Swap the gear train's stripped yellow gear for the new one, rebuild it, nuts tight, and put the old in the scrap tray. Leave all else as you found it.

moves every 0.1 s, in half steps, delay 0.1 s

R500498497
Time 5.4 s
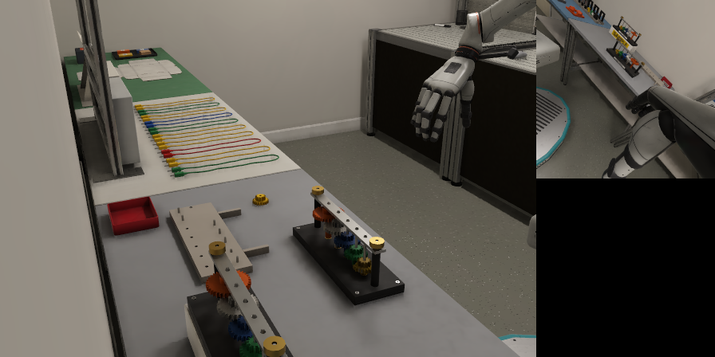C523 R625624626500600500422500438136t521485675i530648677m506649678r482650673l460647646e672517560

hold
Ri501500500m501500500r500485502l500497502
Ri503500500m502500500r501441491l502469509
Rm503500500r502417458l508424494
Ri502501500r503434425l510416453
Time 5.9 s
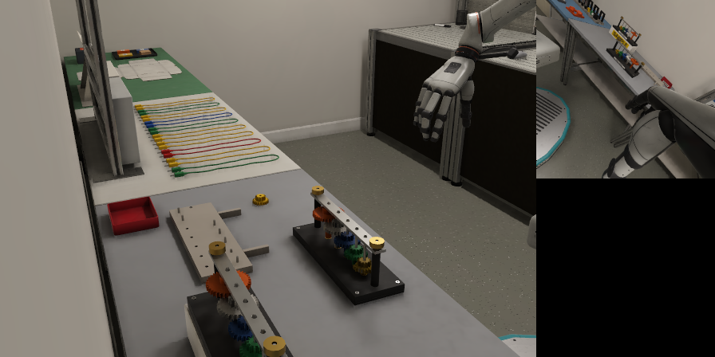C523 R625624626500600500422500438136t521485675i533648677m508649678r483584658l464604654e672517560

Rr502472437l507450436
Rr501496470l501489453
Rl501501484
Rr500500498l501500497
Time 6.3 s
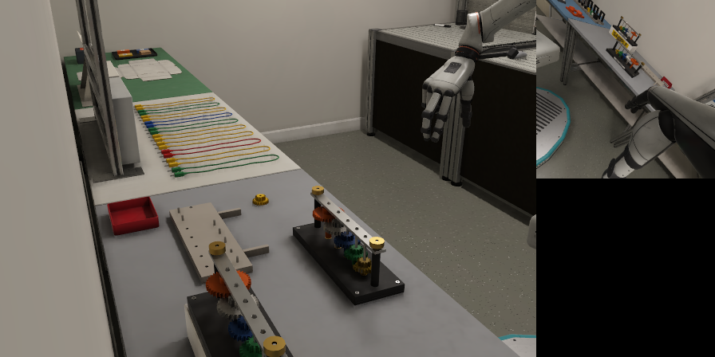C523 R625624626500600500422500438136t521484675i533648677m509649678r485556596l470554589e672517560

Rl501500497 B500498500
Rr500501498 B499494500
B498487500
Rl500501499 B498480500
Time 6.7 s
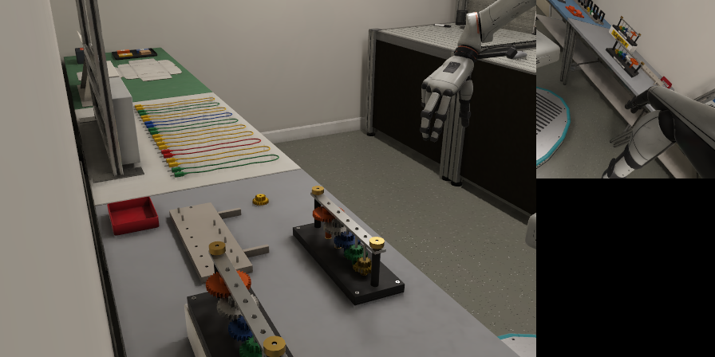C523 R624623629500600500422500438136t521484675i533648677m509649678r486557594l470554586e670517562

Rl500501499 B498473500
B497468500
B496463500
B495457500
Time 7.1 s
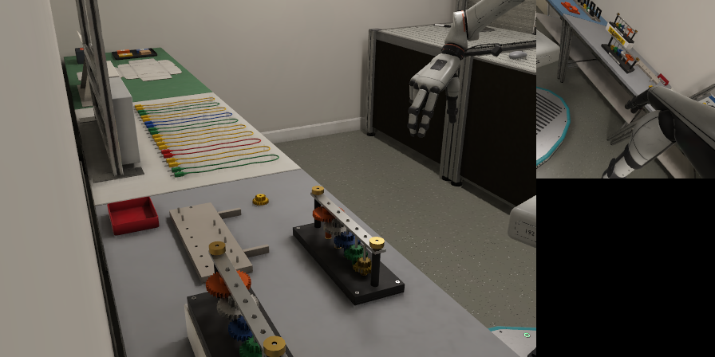C523 R616624640500600500422500438136t521484675i533648677m509649678r486557593l469555585e663517574

B494451500
B494447500
B494442500
B493439500
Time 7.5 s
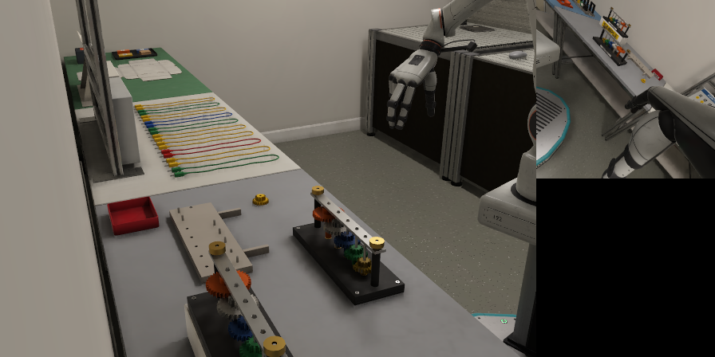C523 R603624660500600500422500438136t521484675i533648677m509649678r486557593l469555585e650517593

B493436500
B493433500
B493430500
B492430500
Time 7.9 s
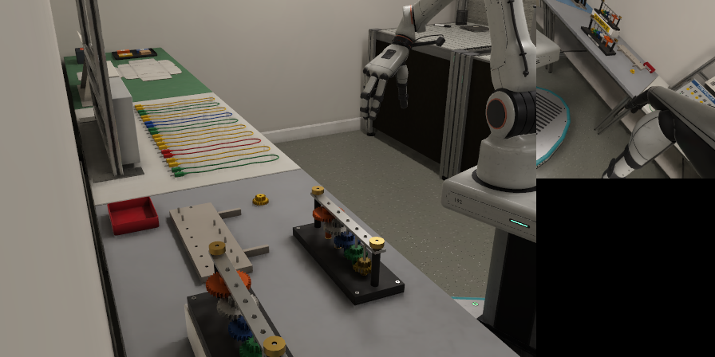C523 R587624685500600500422500438136t521484675i533648677m509649678r486557593l469555585e634517618

B492430499
B492429499
B492428500
B493429500
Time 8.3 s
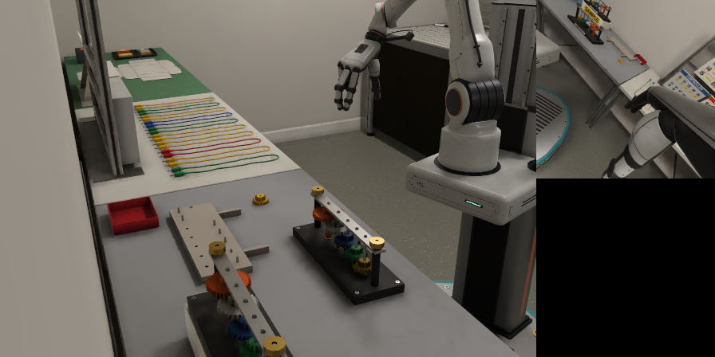C523 R570624712500600500422500438136t521484675i533648677m509649678r486557593l469555585e617517645

B493432500
B493433500
B493437500
B493439500
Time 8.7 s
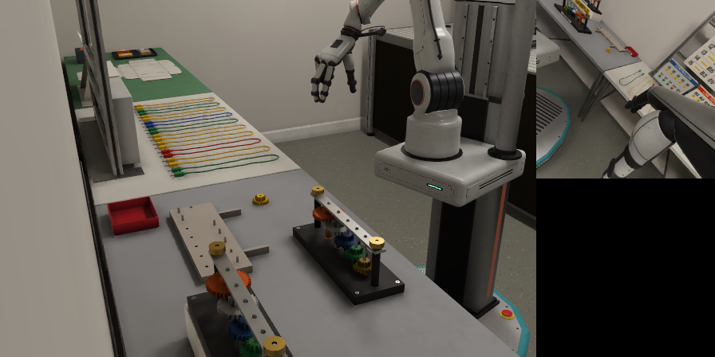C523 R554624737500600500422500438136t521484675i533648677m509649678r486557593l469555585e601517670

B494443500
B494448500
B495453500
B496458500
